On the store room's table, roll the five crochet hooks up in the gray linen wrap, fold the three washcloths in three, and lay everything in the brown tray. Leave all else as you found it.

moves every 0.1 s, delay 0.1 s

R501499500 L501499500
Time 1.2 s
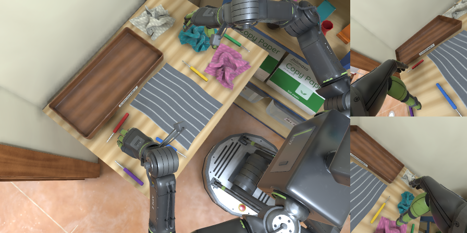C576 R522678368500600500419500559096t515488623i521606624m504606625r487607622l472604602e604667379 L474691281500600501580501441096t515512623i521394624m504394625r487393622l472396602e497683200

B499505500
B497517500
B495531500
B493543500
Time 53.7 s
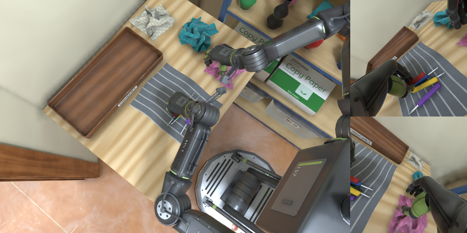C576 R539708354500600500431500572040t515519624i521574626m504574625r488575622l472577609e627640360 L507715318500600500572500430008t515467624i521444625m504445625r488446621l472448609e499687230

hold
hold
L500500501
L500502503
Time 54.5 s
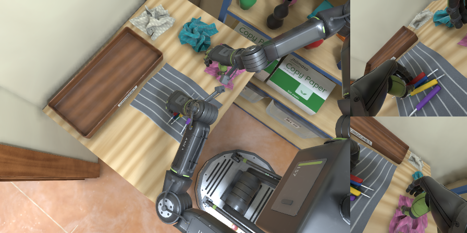C576 R539708354500600500431500572040t515519624i521574626m504574625r488575622l472577609e627640360 L507718320500600500572500430008t515467624i521444625m504445625r488446621l472448609e500687231

L500508501
L500508499
L500507498
L500506498
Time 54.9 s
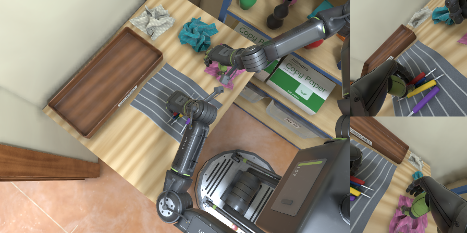C576 R539708354500600500431500572040t515519624i521574626m504574625r488575622l472577609e627640360 L507722321500600500572500430008t515467625i521444625m504445625r487446621l472448609e501688231

hold
hold
hold
hold
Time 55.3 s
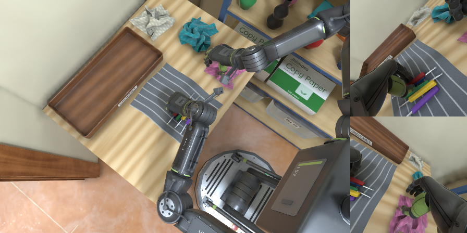C576 R539708354500600500431500572040t515519624i521574626m504574625r488575622l472577609e627640360 L507723321500600500572500430008t515467625i521444625m504445625r487446621l472448609e501689231

Lt499491497i500505498m500503498r501500500
Lt500497499i500502499m500501499r501500500
Lt500501500i500499500m500499500r500499500l500499500
Lt500503500i500496500m500497500r499497500l500496500
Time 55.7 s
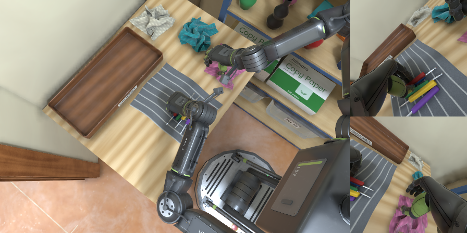C576 R539708354500600500431500572040t515519624i521574626m504574625r488575622l472577609e627640360 L507723321500600500572500430009t515468625i521444625m504445625r488446621l472448609e501689231

Lt500505500i500495500m500495500r499495500l500494500
Li500494500m500492500r500492500l500488500
Lt500500499m500494500r500493501l500491500
Ll500493500
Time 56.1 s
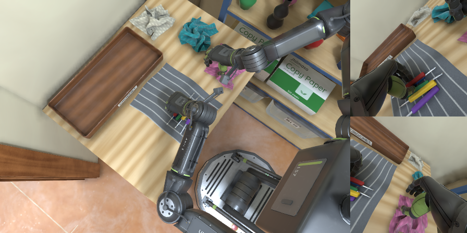C576 R539708354500600500431500572040t515519624i521574626m504574625r488575622l472577609e627640360 L507723321500600500572500430020t515473625i521438625m504438625r487440621l472439609e501689231

Lt500498500l500496500
L500496499r500499500
L500492499i500499500m500499500r500498500l500498500
L500488499
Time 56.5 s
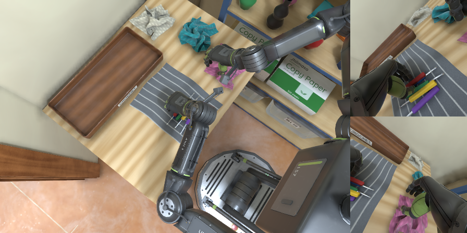C576 R539708354500600500431500572040t515519624i521574626m504574625r488575622l472577609e627640360 L507723321500600500572500430020t515471625i521436625m504436625r487436622l472434609e501689231

L500488499
L500492499
hold
hold
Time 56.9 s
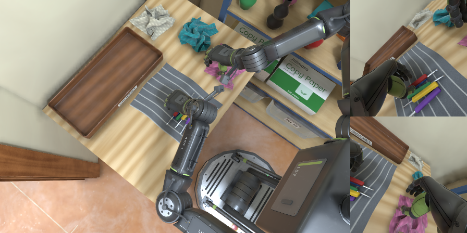C576 R539708354500600500431500572040t515519624i521574626m504574625r488575622l472577609e627640360 L507719321500600500572500430021t515471625i521436625m504435625r487435622l472433609e500687232

hold
L500492494t500502500i500498500m500498500r500498500l500498500
L500485488t500504500i500496500m500496500r500496500l500496500
L501485480
L503489472500501500500t500505500i500496500m500496500r500496500l500496500
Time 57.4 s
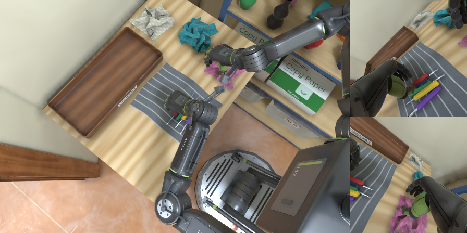C576 R539708354500600500431500572040t515519624i521574626m504574625r488575622l472577609e627640360 L507716319500600500572500430024t515472625i521434625m504434625r487433622l472431609e499686230

L504493465500504500500i500497500
L506495461500507500500t500503500i500497500m500497500r500497500l500497500
L507498461500508500500e488502467
L508498464500509500500t500502500i500498500m500498500r500498500l501498500
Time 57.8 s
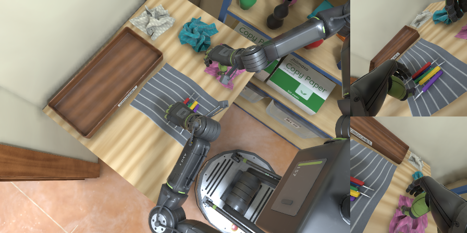C576 R539708354500600500431500572040t515519624i521574626m504574625r488575622l472577609e627640360 L508713306499600500568501427033t515477625i521429625m504430625r487429622l472427609e495688219

L507499470499508499500
L506499476499506499500l500499500
R500499499 L503499487
L501499495500501500500
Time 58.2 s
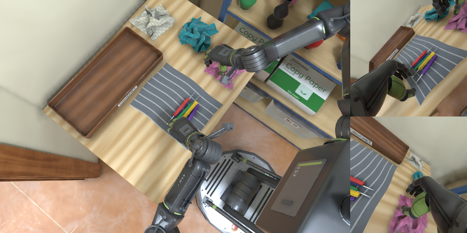C576 R539708354500600500431500572040t515519624i521574626m504574625r488575622l472577609e627640360 L511713293500600500559500420036t515479625i521428625m504428625r487427622l473425609e491688207

hold
hold
R501499489500497501500t501503500i500497500m500499500r500499500l500499500 L501502498t500499500i500501500m500501500r500501500l500501500
R501500478500493501500t501508499i500495499m500498499r500497500l500497500 L501505496501500499500t500498500m500499500r500502500l500502500
